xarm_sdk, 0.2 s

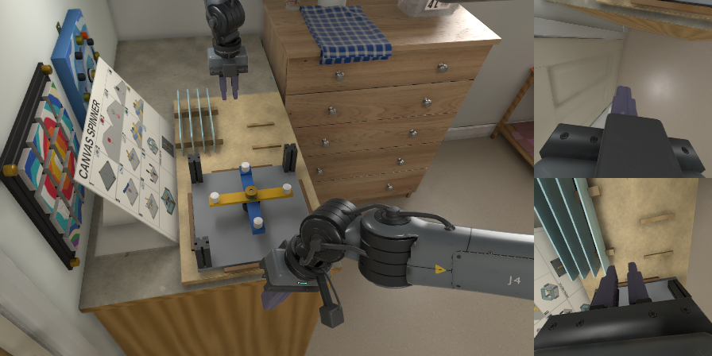R 289 -321 985, -1 0 -100, -100 1 1, 19. L 294 250 966, 37 -1 -93, -93 0 -37, 0. Base. Camera 373 506 1572, -16 -65 -74, -98 19 4
right.set_servo_cartesian([289.1, -320.8, 984.6, 179.7, -0.1, -90.4])
right.set_gripper_position(167)
left.set_servo_cartesian([293.8, 250.3, 965.6, -158.1, -0.4, -89.9])
left.set_gripper_position(0)
base.move(0.0, 0.0, 0.0)

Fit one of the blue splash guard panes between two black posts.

right.set_servo_cartesian([319.5, -355.5, 981.6, 179.7, -0.2, -90.4])
left.set_servo_cartesian([293.7, 250.4, 965.5, -158.1, -0.4, -89.9])
base.move(-0.1, 0.0, 0.0)
